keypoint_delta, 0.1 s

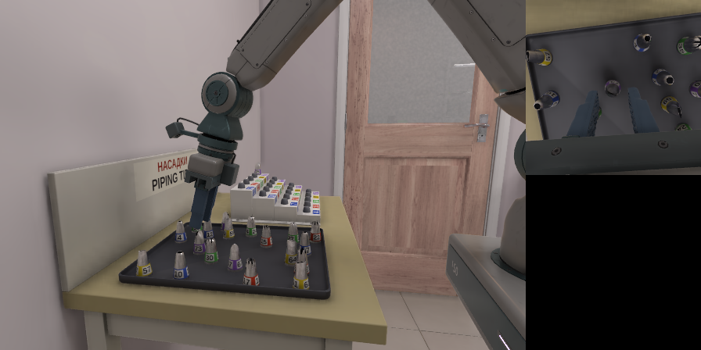R -116 161 518, -25 97 4, 18 1 98, 33. Camera 233, 0 16 99, 100 1 0

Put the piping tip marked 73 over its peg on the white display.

R499501498501500500500500500
